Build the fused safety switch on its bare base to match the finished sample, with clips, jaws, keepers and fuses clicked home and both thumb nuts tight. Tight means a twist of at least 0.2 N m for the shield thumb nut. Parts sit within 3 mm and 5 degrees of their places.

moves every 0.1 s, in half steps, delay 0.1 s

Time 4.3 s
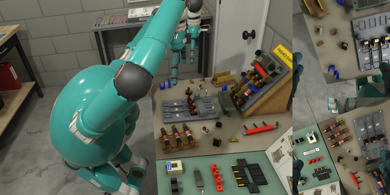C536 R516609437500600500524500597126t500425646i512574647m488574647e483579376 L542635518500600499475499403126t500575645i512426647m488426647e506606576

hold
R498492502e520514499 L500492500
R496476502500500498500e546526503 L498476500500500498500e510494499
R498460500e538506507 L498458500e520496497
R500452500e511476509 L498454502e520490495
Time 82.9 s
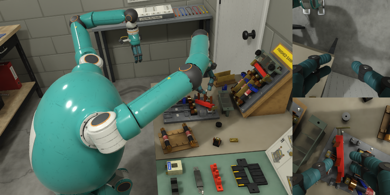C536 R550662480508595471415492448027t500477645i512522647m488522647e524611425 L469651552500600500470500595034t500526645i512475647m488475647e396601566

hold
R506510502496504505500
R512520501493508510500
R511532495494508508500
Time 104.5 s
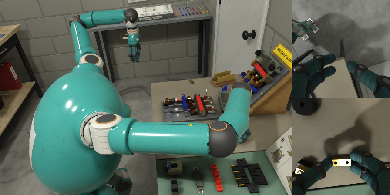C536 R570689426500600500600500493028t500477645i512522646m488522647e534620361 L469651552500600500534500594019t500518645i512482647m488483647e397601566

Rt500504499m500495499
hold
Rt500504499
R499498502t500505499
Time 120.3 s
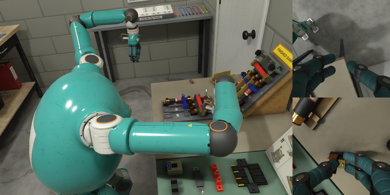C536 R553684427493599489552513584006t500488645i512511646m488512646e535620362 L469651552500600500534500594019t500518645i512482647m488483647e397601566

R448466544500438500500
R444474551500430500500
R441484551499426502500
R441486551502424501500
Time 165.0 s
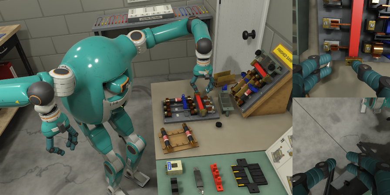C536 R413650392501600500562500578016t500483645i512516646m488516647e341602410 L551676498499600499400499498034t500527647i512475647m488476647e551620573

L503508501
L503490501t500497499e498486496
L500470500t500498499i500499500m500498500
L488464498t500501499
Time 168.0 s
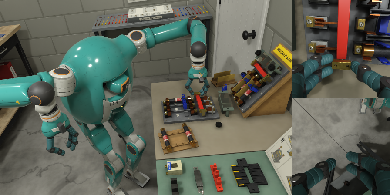C536 R414651392501600500562500578016t500483645i512516646m488516647e341602410 L545679498500600500400500498028t500524645i512479646m488479646e551621573

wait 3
Lt500499500i500501500
Lt500501500i500499500m500499500
Lt500502500i500498500m500498500
Lt500503500i500497500m500497500
hold
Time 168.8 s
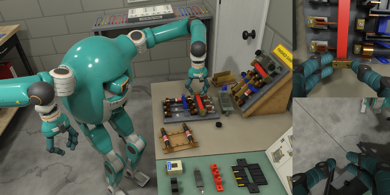C536 R414651392501600500562500578016t500483645i512516646m488516647e341602410 L545678498500600500400500498030t500525645i512478646m488478646e551620573

Lt500501500i500497500m500498500
L502488499i500498500m500498500
L503468501500498500500
L516458506500486500500t500499500i500501500m500500501
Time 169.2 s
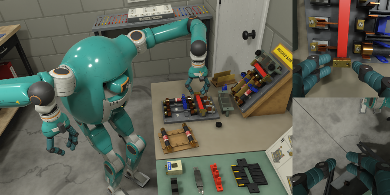C536 R414651392500600500562500578016t500483645i512516646m488516647e341602410 L545676498500600500400500498035t500527645i512474647m488475646e551620572

L537460514500468500500i500501500m500501500
L562468521500448500500m500501500
L579480527500432500500
L588494532500424500500
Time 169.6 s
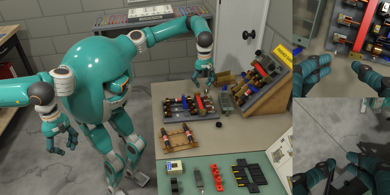C536 R414651392501600500562500578016t500483645i512516646m488516647e341602410 L555668501500600499405500470034t500526645i512475647m488475647e550617575

L591504533502420499500
L588510532502424499500
L582516528500430500500e501500502
L564522522500444500500
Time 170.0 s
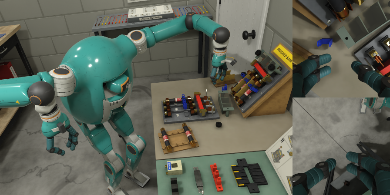C536 R414651392501600500562500578016t500483645i512516646m488516647e341602410 L574669508500600500437500423034t500526645i512475647m488475647e549617578

L542522517502464499500
L521518508501480497500
L508510503
hold
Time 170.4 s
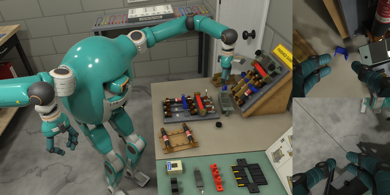C536 R414651392500600500562500578016t500483645i512516646m488516647e341602410 L582673511500600500458500409034t500526645i512475647m488475647e549618578

hold
hold
L498510501
L496522502
L497530503
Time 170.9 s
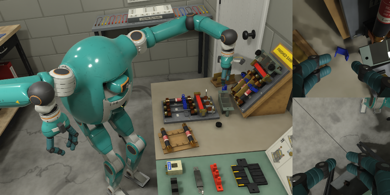C536 R414651392501600500562500578016t500483645i512516646m488516647e341602410 L582674511500600500458500409034t500526645i512475647m488475647e549618579

L499532503
L500524500
L499514498
hold
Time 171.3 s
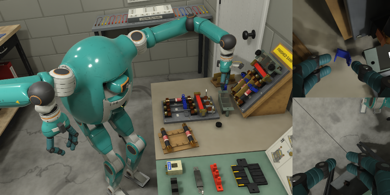C536 R414651392500600500562500578016t500483645i512516646m488516647e341602410 L581680512500600500458500409034t500526645i512475647m488475647e549620579

hold
L500500500t500496500i500504500m500504500
Lt500495500i500505500m500505500
Lt500495500i500505500m500505500
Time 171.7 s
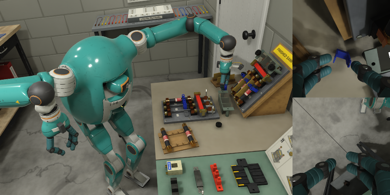C536 R414651392500600500562500578016t500483645i512516646m488516647e341602410 L581681512500600500458500409030t500524645i512477647m488477647e549620579

Lt500495500i500505500m500505500
Lt500498500i500501500m500501500
Lt500496499i500504499m500503499
Lt500496498
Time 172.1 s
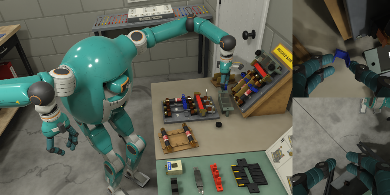C536 R414651392501600500562500578016t500483645i512516646m488516647e341602410 L581681512500600500458500409023t500521646i512479647m488481647e549620579

Lt500494498i500506498m500504499
hold
hold
L497482499501504502500t500496499
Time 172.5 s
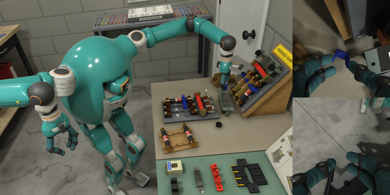C536 R414651392500600500562500578016t500483645i512516646m488516647e341602410 L581681512500600500458500409020t500519645i512479647m488485646e549620579

L494460496501508502500i500507498
L483440486500522500500
L472430475500540500500
L456434465500556500500
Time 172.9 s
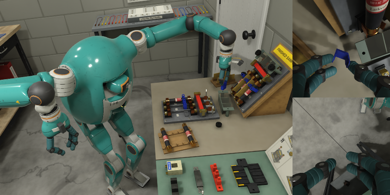C536 R414651392500600500562500578016t500483645i512516646m488516647e341602410 L579672510500600500447500415020t500519645i512480647m488485646e549618578

L448444460500566500500e506482473
L443458455500572500500e505486472
L443468455500574500500
L444478457500574500500
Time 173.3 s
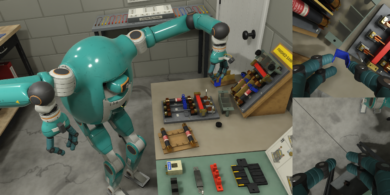C536 R414651392500600500562500578016t500483645i512516646m488516647e341602410 L569661502501600500416501445020t500519645i512480647m488485646e550615573

L444484457500574500500
L443488455499574503500
L443492455499574503500
L444496457498572501500
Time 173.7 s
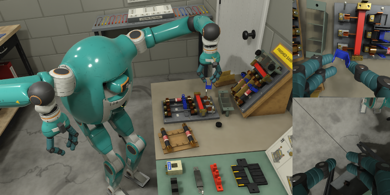C536 R414651392500600500562500578016t500483645i512516646m488516647e341602410 L555657491500600500400500505020t500519645i512480647m488485646e552615565

L444502457500572500500e504502459
L442506458500572500500
L441512456498574501500
L443518455498574501500
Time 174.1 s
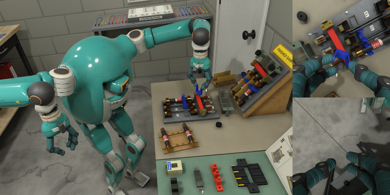C536 R414651392500600500562500578016t500483645i512516646m488516647e341602410 L543658482501600499417501556020t500519645i512480647m488485646e553616556

L445528459498572501500
L449538463498564501500
L457546466498554501500
L473546477498536501500
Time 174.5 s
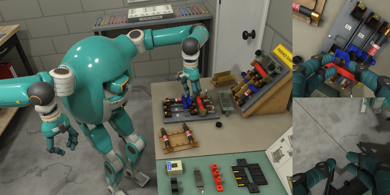C536 R414651392500600500562500578016t500483645i512516646m488516647e341602410 L532665473500600498454502589020t500519645i512480647m488485646e553621545

L484540489500518500500
L495524498500508500500
hold
hold
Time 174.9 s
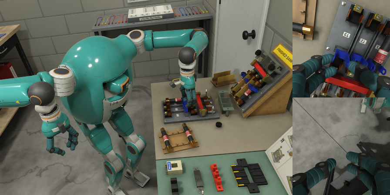C536 R414651392500600500562500578016t500483645i512516646m488516647e341602410 L529672471500600498467502594020t500519645i512480647m488485646e553626541

hold
L501514497
L502526495e500506500
L502524495
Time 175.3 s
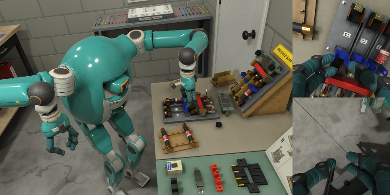C536 R414651392501600500562500578016t500483645i512516646m488516647e341602410 L529672471500600498467502594020t500519645i512480647m488485646e553626542

L501514497
L500512500
L500508500
L500504500
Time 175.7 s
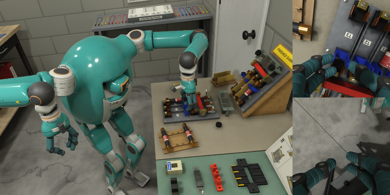C536 R414651392500600500562500578016t500483645i512516646m488516647e341602410 L529677470500600498467502594020t500519645i512480647m488485646e553627541

hold
hold
L499502498t500498499i500504499
L501502497t500499500i500500501
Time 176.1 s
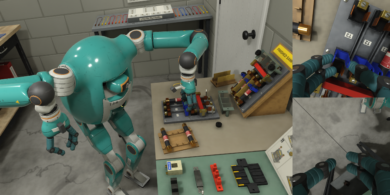C536 R414651392500600500562500578016t500483645i512516646m488516647e341602410 L529677470500600498467502594020t500519645i512480647m488485646e553628541

Lt500501500i500498500m500498500
L499496498t500502500i500498500m500497500
L499480498500498500500t500502500
L499464494500492500500t500500499i500501500m500499500
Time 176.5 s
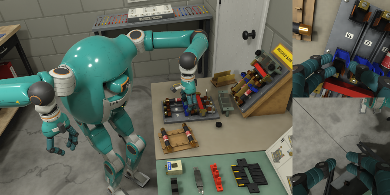C536 R414651392500600500562500578016t500483645i512516646m488516647e341602410 L529677470500600498467502594023t500521645i512478647m488484646e552628541

L499468477499476498500t500502500i500499499m500496500
L495480459499456498500m500495501
L494492441499440498500t500503501i500499500
L495498433497428497500m500497501
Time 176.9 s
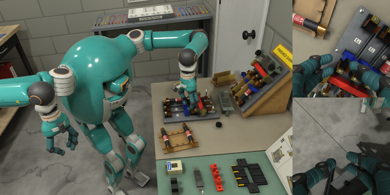C536 R414651392500600500562500578016t500483645i512516646m488516647e341602410 L529671465501600498451502587027t500522645i512477646m488480646e551625536

L493504429497422497500
L492508427498422496500e474494431
L492512427498422496500
L492514427498422496500
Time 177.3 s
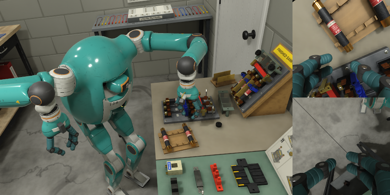C536 R414651392500600500562500578016t500483645i512516646m488516647e342602410 L527672448504600498409505541030t500524646i512477647m488478647e547625522

L492518432498426496500
L493524440500434496500
L496526456499452498500
L497524473499472498500
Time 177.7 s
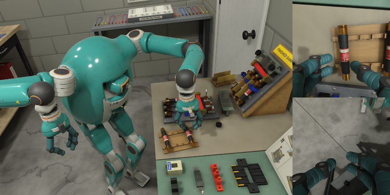C536 R414651392500600500562500578016t500483645i512516646m488516647e342602410 L526676434507600501401507491030t500524646i512477647m488478647e539626507

L500516489499486498500
hold
L500500500
hold
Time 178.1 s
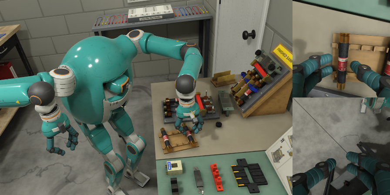C536 R414651392500600500562500578016t500483645i512516646m488516647e342602410 L526679432507600501402507481030t500524646i512477647m488478647e536628504

L500502500
L499510503
L500522504501502502500
L500532504
L499536503
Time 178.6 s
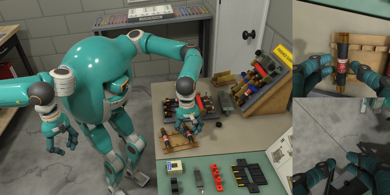C536 R414651392501600500562500578016t500483645i512516646m488516647e341602410 L526682432507600501402507482030t500524646i512477647m488478647e537629504

L498530501
L499516498
Le501496502
hold
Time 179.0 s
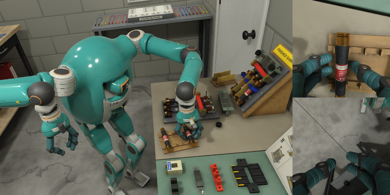C536 R414651392500600500562500578016t500483645i512516646m488516647e341602410 L526687432507600502402507482030t500524646i512477647m488478647e537632504

hold
Lt500495500i500505500m500504500
Lt500494500i500506500m500505500
Lt500494500i500506500m500505500
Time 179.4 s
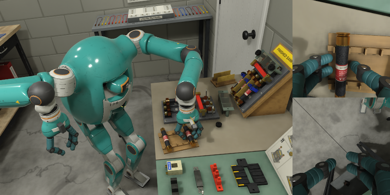C536 R414651392500600500562500578016t500483645i512516646m488516647e342602410 L526687432506600501402507482026t500522646i512479647m488479647e537632504

Lt500495500i500506500m500505500
Lt500497499i500503499m500502499
Lt500493497i500505498m500505498
Lt500490496i500507497m500507498
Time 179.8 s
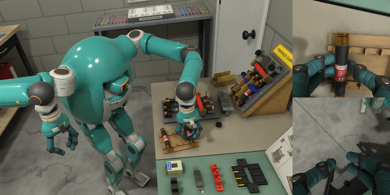C536 R414651392501600500562500578016t500483645i512516646m488516647e341602410 L526687432507600501402507482017t500517646i512484647m488483647e537632504

Lt500489496i500508497m500508498
L500500500
Li500508497m500508497
hold
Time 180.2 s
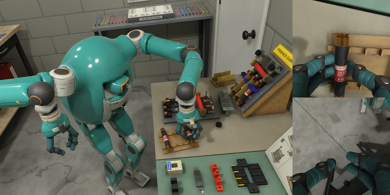C536 R414651392501600500562500578016t500483645i512516646m488516647e341602410 L526687432507600501402507482014t500515645i512484646m488484646e537632504

hold
L499480503498504501500
L500460509498510501500
L497444523499528498500
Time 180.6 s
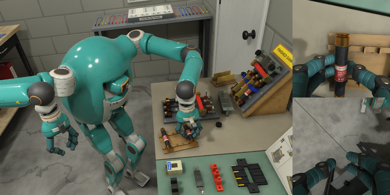C536 R414651392500600500562500578016t500483645i512516646m488516647e342602410 L526684432506600501401506485014t500515645i512484646m488484646e537631505

L494442537500548500500
L491450550500564500500
L490462557500572500500
L491474559502576499500e527484552
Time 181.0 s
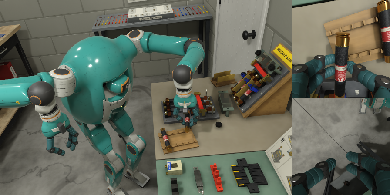C536 R414651392501600500562500578016t500483645i512516646m488516647e341602410 L524674440507600498401507516014t500515645i512484646m488484646e542626512

L490482557502578499500e525486552
L490490557501578502500
L490496557501576502500
L491498559500576500500
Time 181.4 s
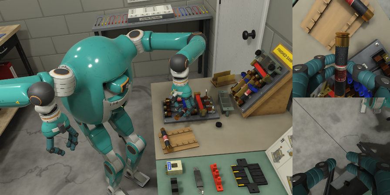C536 R414651392501600500562500578016t500483645i512516646m488516647e341602410 L522670454505600494431508572014t500515645i512484646m488484646e547624523

L490504557500576500500
L491510554502572499500
L491514550503564501500
L494516535501548502500
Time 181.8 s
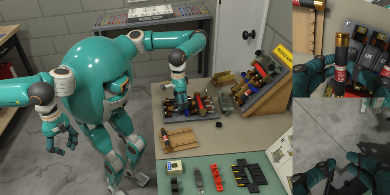C536 R414651392501600500562500578016t500483645i512516646m488516647e341602410 L520671464503600492472508596014t500515645i512484646m488484646e551625534

L496518521500530500500
L498512510500514500500
hold
hold
